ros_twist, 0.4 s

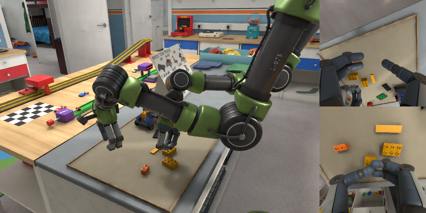R 396 290 62, 1 1 -100, 19 -98 -1, 0, tips 0 -6 128, 12 4 130, -12 4 130. L 501 450 120, 0 0 -100, 97 -23 0, 36, tips 0 27 130, 12 -26 130, -12 -27 131. Base. Camera -46 802 533, 62 -67 -41, -74 -67 -3

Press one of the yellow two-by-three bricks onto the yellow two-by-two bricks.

right_twist: {linear: {x: -0.038, y: 0.010, z: -0.009}, angular: {x: -0.02, y: 0.01, z: -0.44}}
right_gripper: {position: 0.014}
right_thumb: {thumb_x: 0.000, thumb_y: -0.034, thumb_z: 0.006}
right_index: {index_x: 0.000, index_y: 0.034, index_z: 0.006}
right_middle: {middle_x: 0.000, middle_y: 0.034, middle_z: 0.006}
left_twist: {linear: {x: 0.000, y: 0.000, z: 0.000}, angular: {x: 0.00, y: 0.00, z: 0.00}}
left_gripper: {position: 0.037}
left_thumb: {thumb_x: 0.000, thumb_y: 0.000, thumb_z: 0.000}
left_index: {index_x: 0.000, index_y: 0.000, index_z: 0.000}
left_middle: {middle_x: 0.000, middle_y: 0.000, middle_z: 0.000}
cmd_vel: {linear: {x: 0.000, y: 0.000}, angular: {z: 0.000}}
